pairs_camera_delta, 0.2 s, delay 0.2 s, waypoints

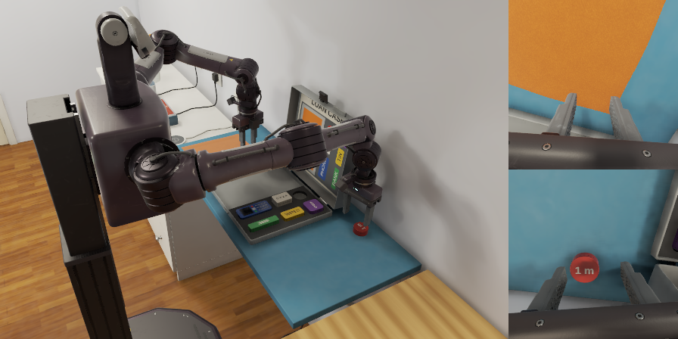R 302 135 1274, -1 83 55, -65 -42 63, 66. L -22 -98 1605, 0 84 55, 76 -36 54, 40. Base. Camera 1700, 0 -83 -55

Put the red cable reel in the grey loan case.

R: position x=+20 y=+14 z=+6 rotation rx=-0.2 ry=-1.4 rz=-1.6 | L: position x=+0 y=+0 z=+1 rotation rx=+0.2 ry=+0.3 rz=+0.1 | base forward=+0 left=+0 turn_left=+0.0
